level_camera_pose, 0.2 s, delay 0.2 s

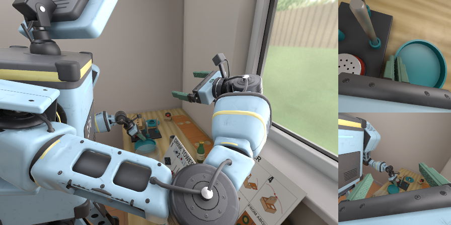R 58 146 582, -68 7 73, 65 -40 65, 110. L -176 606 977, 57 81 15, 27 -1 -96, 5. Base. Camera 641, -1 40 92, 100 1 0
R515536396432507573565460565110 L456652494557581515527499404005 B500500500

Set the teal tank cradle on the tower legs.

L456648494557581515527499404000
